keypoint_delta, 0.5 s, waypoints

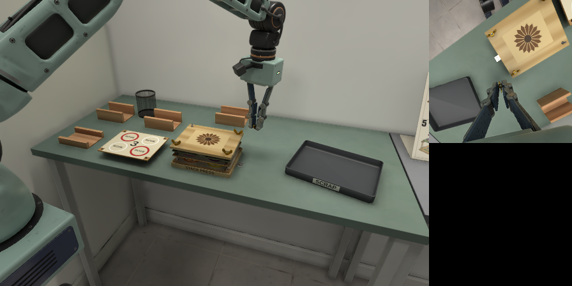R 124 361 738, 0 100 0, -81 0 58, 11. Base. Camera 478, 1 51 86, 100 -1 0

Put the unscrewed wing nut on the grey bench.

R524573492488500502516501500 B500500500
